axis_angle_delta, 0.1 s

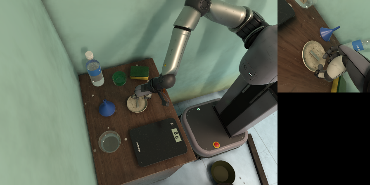R 569 -82 38, -3 -13 -99, 96 -29 1, 12, tips 15 22 90, 16 56 91, 5 37 58, -8 36 51. Camera 704 328 857, -14 -47 -87, -96 29 0

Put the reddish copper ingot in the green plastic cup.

position: -5.8 -1.4 1.8; rotation: -0.52 0.22 -0.83 2.1; gripper: 1.2; thumb: 0.0 0.0 0.0; index: -0.1 0.0 0.0; middle: 0.0 -0.1 0.4; ring: 0.0 -0.1 0.3
